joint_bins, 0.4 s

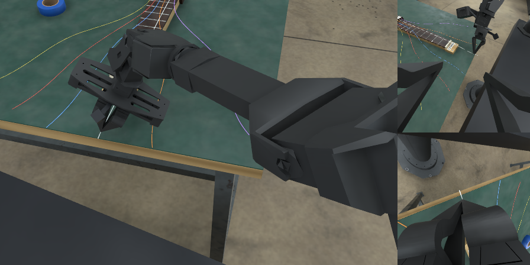R joints 59 38 71 22 53 37, 304 62 880, -9 44 -89, -17 88 45, 0. L joints 35 -37 143 41 32 120, 264 241 1023, 37 -69 -62, -90 -42 -8, 66. Camera -27 -251 1380, 58 25 -77, 39 -92 0

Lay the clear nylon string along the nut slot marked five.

131 135 117 125 131 134 0 128 128 128 128 128 128 255
